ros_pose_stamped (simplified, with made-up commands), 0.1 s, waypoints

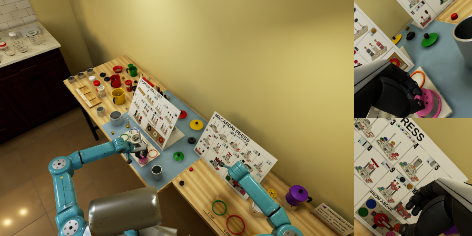R 484 -405 178, 0 0 -100, 77 -64 0, 27, tips 15 26 125, 24 68 126, 6 68 126. L 582 153 53, 0 0 -100, -77 64 0, 6, tips 16 -37 125, 23 -59 125, 6 -57 126. Base. Camera -84 -180 1199, 65 12 -75, 17 -99 0
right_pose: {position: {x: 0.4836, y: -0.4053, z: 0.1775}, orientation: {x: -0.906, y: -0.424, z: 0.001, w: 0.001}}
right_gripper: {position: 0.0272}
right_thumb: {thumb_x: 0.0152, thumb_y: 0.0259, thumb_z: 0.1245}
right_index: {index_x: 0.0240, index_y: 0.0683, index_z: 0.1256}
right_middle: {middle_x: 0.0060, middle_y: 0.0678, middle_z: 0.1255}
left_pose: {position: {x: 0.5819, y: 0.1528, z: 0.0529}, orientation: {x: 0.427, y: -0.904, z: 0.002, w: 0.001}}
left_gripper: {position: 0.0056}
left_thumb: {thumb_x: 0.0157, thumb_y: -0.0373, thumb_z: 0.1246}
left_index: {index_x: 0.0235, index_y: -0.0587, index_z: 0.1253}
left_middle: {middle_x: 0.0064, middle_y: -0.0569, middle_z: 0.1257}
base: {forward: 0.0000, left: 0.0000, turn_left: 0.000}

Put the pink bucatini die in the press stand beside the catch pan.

right_pose: {position: {x: 0.4836, y: -0.4054, z: 0.1774}, orientation: {x: -0.902, y: -0.431, z: 0.000, w: 0.002}}
right_thumb: {thumb_x: 0.0153, thumb_y: 0.0256, thumb_z: 0.1246}
right_index: {index_x: 0.0239, index_y: 0.0679, index_z: 0.1258}
right_middle: {middle_x: 0.0060, middle_y: 0.0680, middle_z: 0.1256}
left_pose: {position: {x: 0.5818, y: 0.1535, z: 0.0468}, orientation: {x: 0.432, y: -0.902, z: 0.005, w: 0.001}}
left_gripper: {position: 0.0000}
left_thumb: {thumb_x: 0.0157, thumb_y: -0.0481, thumb_z: 0.1213}
left_index: {index_x: 0.0225, index_y: -0.0538, index_z: 0.1238}
left_middle: {middle_x: 0.0061, middle_y: -0.0511, middle_z: 0.1233}
base: {forward: -0.0006, left: 0.0001, turn_left: 0.000}
